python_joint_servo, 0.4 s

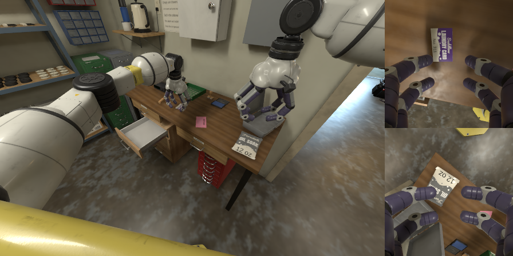R joints 114 33 -93 99 111 -97 -32, 648 -187 1064, 0 0 -100, -15 99 0, 48, tips 29 -36 211, 29 37 211, -29 37 211, -29 -37 211. L joints 94 12 -98 36 -86 84 -86, 1006 279 848, 10 2 -99, -34 -94 -6, 70, tips 29 48 234, 29 -48 234, -29 -48 234, -29 48 234. Torso joints 534. Camera 153 15 1406, 73 13 -67, 17 -99 0
right.servo_j([1.989, 0.574, -1.620, 1.721, 1.943, -1.689, -0.562])
right.gripper.move(0.048)
right.move_thumb(0.029, -0.036, 0.211)
right.move_index(0.029, 0.037, 0.211)
right.move_middle(-0.029, 0.037, 0.211)
right.move_ring(-0.029, -0.037, 0.211)
left.servo_j([1.647, 0.215, -1.705, 0.635, -1.495, 1.472, -1.508])
left.gripper.move(0.070)
left.move_thumb(0.029, 0.048, 0.234)
left.move_index(0.029, -0.048, 0.234)
left.move_middle(-0.029, -0.048, 0.234)
left.move_ring(-0.029, 0.048, 0.234)
torso.move(0.534)

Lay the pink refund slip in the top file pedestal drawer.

right.servo_j([1.989, 0.573, -1.620, 1.721, 1.943, -1.691, -0.562])
right.move_thumb(0.029, -0.037, 0.211)
right.move_index(0.029, 0.038, 0.211)
right.move_middle(-0.029, 0.038, 0.211)
right.move_ring(-0.029, -0.038, 0.211)
left.servo_j([1.669, 0.296, -1.712, 0.762, -1.577, 1.294, -1.415])
left.gripper.move(0.071)
